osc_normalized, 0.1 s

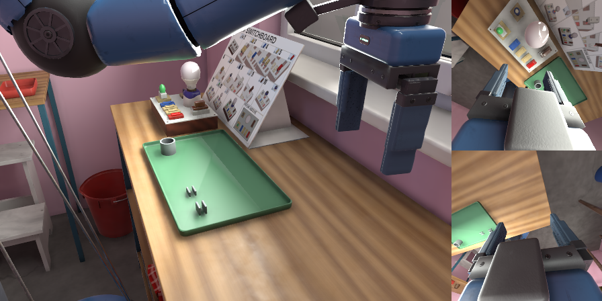R 569 -295 279, 0 0 -100, 0 -100 0, 94. L 370 445 243, 6 5 -100, 77 -63 2, 76. Base. Camera 356 -625 457, 14 87 -46, 99 -17 -2

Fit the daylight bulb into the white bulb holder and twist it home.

[0.000, 0.000, 0.000, 0.000, 0.000, 0.000, -1.00, -0.024, -0.019, 0.002, 0.005, 0.000, 0.000, -0.62, 0.000, 0.000, 0.000]
